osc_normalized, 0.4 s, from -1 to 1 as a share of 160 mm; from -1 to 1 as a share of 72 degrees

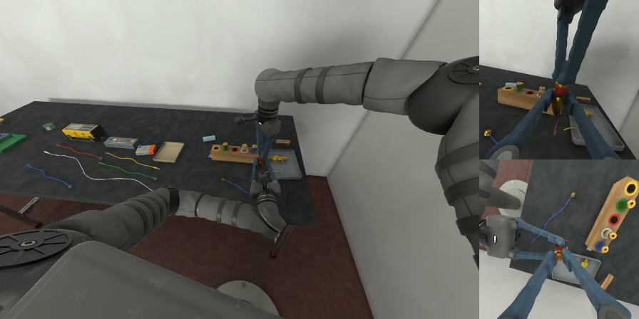R 560 76 198, 0 0 -100, 76 65 0, 12. L 554 75 148, 95 30 0, 30 -95 0, 24. Camera 97 24 628, 66 21 -72, 30 -95 0

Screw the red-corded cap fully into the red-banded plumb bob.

[0.003, -0.001, -0.001, -0.002, 0.004, -0.215, 1.00, 0.003, 0.000, -0.001, -0.002, -0.001, 0.047, 1.00]
